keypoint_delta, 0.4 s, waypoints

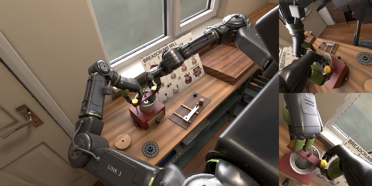R 6 504 560, 0 100 1, -64 -1 77, 24, tips 14 26 124, 23 65 125, 5 64 124, -10 43 56, -22 42 51. L -93 504 483, 0 100 1, -98 0 -21, 18, tips 16 -30 124, 25 -66 126, 5 -60 125, -11 -43 56, -22 -42 51. Base. Camera 682, -9 69 72, 99 13 0

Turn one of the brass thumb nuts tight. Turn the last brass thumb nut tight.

R500501500523500514479501483t501496499i500506500m501507501r500498506l500498504 L500500500518500503483500495t491477491i497516495m501507496r500500500l500500500
